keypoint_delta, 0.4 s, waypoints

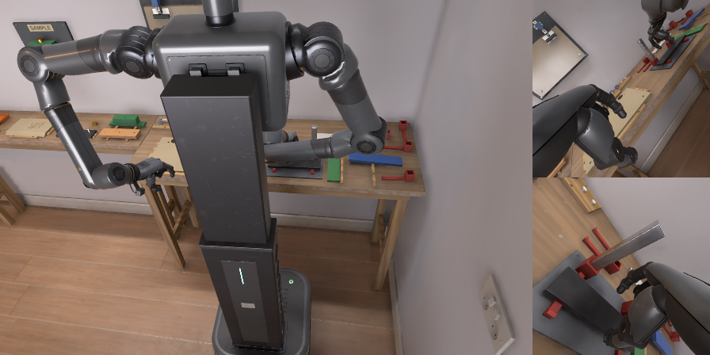R 36 902 1078, 33 94 -1, 23 -7 97, 39, tips 16 8 123, 27 84 125, 6 44 73, -13 41 64. L -416 830 891, 11 95 29, -51 30 -81, 32, tips 17 -13 123, 26 -79 125, 6 -44 75, -13 -40 67. Base. Camera 1772, -5 68 73, 100 7 0

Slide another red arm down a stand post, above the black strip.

R526438475497509538447500547t499500500i500500500m500500502r500499502 L500500500t500500500i500500500m500500500r500500499
